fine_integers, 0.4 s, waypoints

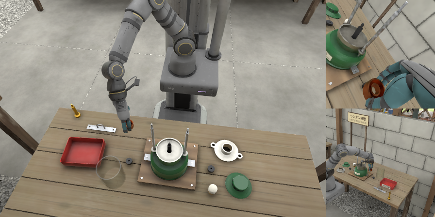R 482 -174 166, 0 0 -100, 94 33 0, 36, tips 13 13 105, 18 63 105, 3 61 105. Base. Camera 907 44 868, -59 -11 -80, -15 99 -2
48232,-17449,16592,-18145,-25593,-12,3605,1285,1319,10458,1764,6253,10518,320,6116,10485,0,0,0

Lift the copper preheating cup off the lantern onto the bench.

46777,-19555,5478,-17471,-26128,84,2136,1385,2374,10354,1764,5553,10418,387,5779,10407,9,-6,-2
